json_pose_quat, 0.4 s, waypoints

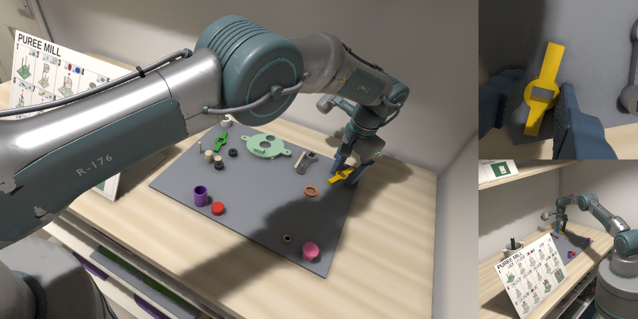R 735 -279 20, 4 9 -100, 37 92 10, 32. Base. Camera 113 -322 546, 64 36 -68, 54 -84 6
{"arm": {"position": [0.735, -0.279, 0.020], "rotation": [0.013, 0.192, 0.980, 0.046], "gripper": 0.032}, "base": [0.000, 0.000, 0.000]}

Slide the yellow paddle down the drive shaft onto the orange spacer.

{"arm": {"position": [0.734, -0.262, 0.054], "rotation": [0.012, 0.191, 0.980, 0.046], "gripper": 0.029}, "base": [0.001, -0.001, 0.000]}
